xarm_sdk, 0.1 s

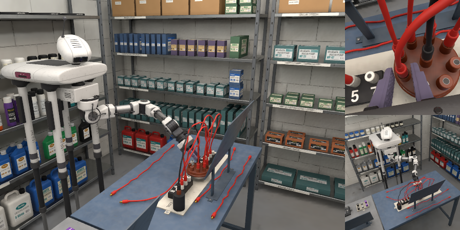R 906 120 104, 72 -2 -70, -1 -100 2, 27. Base. Camera 1472 -1233 835, -45 84 -31, 88 47 -1
arm.set_servo_cartesian([905.8, 120.1, 103.5, 178.5, -45.8, 0.5])
arm.set_gripper_position(209)
base.move(0.0, 0.0, 0.0)

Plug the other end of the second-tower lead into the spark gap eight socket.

arm.set_servo_cartesian([879.3, 122.0, 125.1, 178.3, -45.6, 0.7])
